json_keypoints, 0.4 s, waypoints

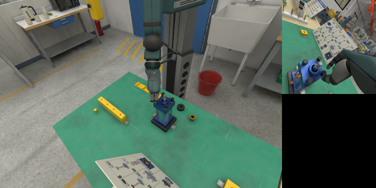R 388 475 194, 0 0 -100, 59 80 0, 12, tips 15 28 125, 15 66 125, 6 44 75. Base. Camera 581 817 645, -24 -65 -72, -89 45 -11
{"arm": {"points": [388.2, 474.3, 313.8, 378.2, 461.7, 193.8, 397.3, 487.5, 193.8], "thumb": [14.5, 27.8, 124.6], "index": [15.3, 65.6, 125.4], "middle": [5.9, 44.2, 74.6]}, "base": [0.0, 0.0, 0.000]}

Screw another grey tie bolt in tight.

{"arm": {"points": [364.6, 485.6, 366.6, 354.9, 471.7, 246.7, 373.0, 498.7, 246.5], "thumb": [15.5, 27.6, 124.6], "index": [14.9, 66.3, 125.5], "middle": [5.8, 44.0, 74.4]}}
